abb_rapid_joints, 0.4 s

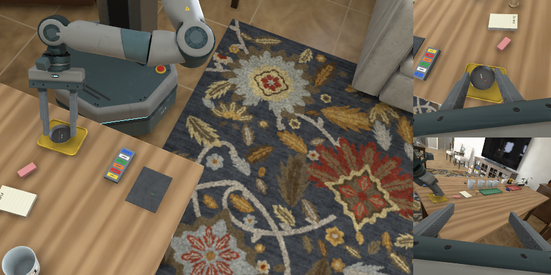R joints 32 26 -19 122 -119 62 -16, 645 -62 226, 56 78 -26, 83 -55 13, 128. L joints 52 53 -63 120 -150 98 -91, 630 368 44, 52 33 -79, 54 -84 0, 58. Torso joints 647. Camera 1008 937 1070, -48 -20 -85, -52 85 10
T_ROB_R: MoveAbsJ [31.6,26.2,-18.8,121.9,-119.2,62.1,-16.2], vmax, fine, tool0;
T_ROB_R: g_MoveTo 128.0;
T_ROB_L: MoveAbsJ [52.2,52.5,-63.0,120.4,-150.0,97.6,-91.4], vmax, fine, tool0;
T_ROB_L: g_MoveTo 57.6;
Set_torso [647.0];

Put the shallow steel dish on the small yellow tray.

T_ROB_L: MoveAbsJ [51.9,52.4,-63.2,120.4,-150.2,97.5,-91.2], vmax, fine, tool0;
T_ROB_L: g_MoveTo 52.7;
